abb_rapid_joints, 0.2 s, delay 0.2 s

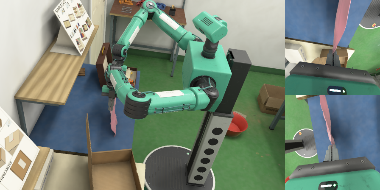R joints 116 26 -124 106 -61 45 -28, 548 -31 1006, 0 35 -94, 100 2 0, 2. L joints 102 35 -106 108 91 -96 -18, 542 197 1006, 0 32 -95, -100 -1 0, 2. Torso joints 650. Base. Camera 417 1350 2007, -3 -79 -61, -99 -6 13
T_ROB_R: MoveAbsJ [116.1,25.8,-124.1,106.1,-61.5,45.2,-28.2], vmax, fine, tool0;
T_ROB_R: g_MoveTo 1.8;
T_ROB_L: MoveAbsJ [102.3,35.4,-106.2,108.4,90.7,-96.3,-18.0], vmax, fine, tool0;
T_ROB_L: g_MoveTo 1.8;
Set_torso [650.0];
Set_base [0.0,0.0,0.0];

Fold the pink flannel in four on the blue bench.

T_ROB_R: MoveAbsJ [112.3,24.6,-123.6,100.4,-61.3,45.9,-32.0], vmax, fine, tool0;
T_ROB_R: g_MoveTo 2.9;
T_ROB_L: MoveAbsJ [101.1,33.3,-108.2,102.7,89.2,-93.8,-21.4], vmax, fine, tool0;
T_ROB_L: g_MoveTo 2.9;
Set_torso [647.8];
